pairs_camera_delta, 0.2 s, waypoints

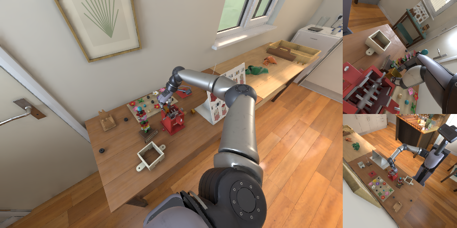R -32 -31 663, 2 62 78, -82 45 -34, 8, tips 13 24 104, 13 50 106, 5 38 53, -8 36 47. Base. Head -35 50. Camera 685, 0 -64 -77

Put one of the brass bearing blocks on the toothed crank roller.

position x=+0 y=+14 z=+16 rotation rx=+0.1 ry=+0.0 rz=+0.0 grip=-8 thumb thumb_x=+2 thumb_y=+15 thumb_z=-4 index index_x=+3 index_y=-15 index_z=-6 middle middle_x=+0 middle_y=+0 middle_z=+0 ring ring_x=+0 ring_y=+0 ring_z=+0 | base forward=+0 left=+0 turn_left=+0.0
